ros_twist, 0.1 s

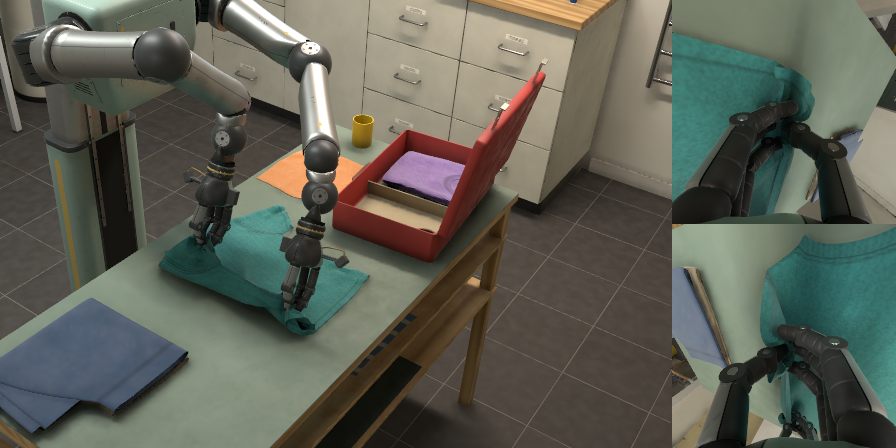R 396 -144 90, 0 -41 -91, -2 91 -41, 0, tips 0 -4 142, 23 2 143, 0 13 148, -23 2 144. L 645 -156 43, 11 -57 -82, 13 -81 58, 0, tips 0 5 144, 23 5 143, 0 -12 149, -23 1 144. Base. Camera 1441 -1222 1190, -45 68 -58, 82 57 5

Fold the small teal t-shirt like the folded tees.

right_twist: {linear: {x: -0.001, y: 0.090, z: -0.041}, angular: {x: -0.32, y: 0.06, z: 0.15}}
right_gripper: {position: 0.000}
right_thumb: {thumb_x: 0.000, thumb_y: 0.000, thumb_z: 0.000}
right_index: {index_x: 0.000, index_y: 0.000, index_z: 0.000}
right_middle: {middle_x: 0.000, middle_y: 0.000, middle_z: 0.000}
right_ring: {ring_x: 0.000, ring_y: 0.000, ring_z: 0.000}
left_twist: {linear: {x: 0.003, y: 0.024, z: -0.001}, angular: {x: -0.30, y: 0.11, z: 0.15}}
left_gripper: {position: 0.000}
left_thumb: {thumb_x: 0.000, thumb_y: 0.000, thumb_z: 0.000}
left_index: {index_x: 0.000, index_y: 0.000, index_z: 0.000}
left_middle: {middle_x: 0.000, middle_y: 0.000, middle_z: 0.000}
left_ring: {ring_x: 0.000, ring_y: 0.000, ring_z: 0.000}
cmd_vel: {linear: {x: 0.000, y: 0.000}, angular: {z: 0.00}}
